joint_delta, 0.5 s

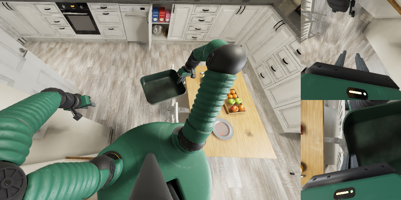R joints 30 32 0 101 11 51 -37, 448 -377 993, 0 17 -99, 0 99 17, 4. L joints -2 -1 -16 131 6 35 -18, 416 264 1084, 26 0 -97, 0 100 0, 35. Torso joints 866. Base. Camera 92 -21 1662, 39 -13 -91, -31 -95 0

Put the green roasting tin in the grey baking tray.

R516503507493515518482496 L501497499503500499498500 B658503512
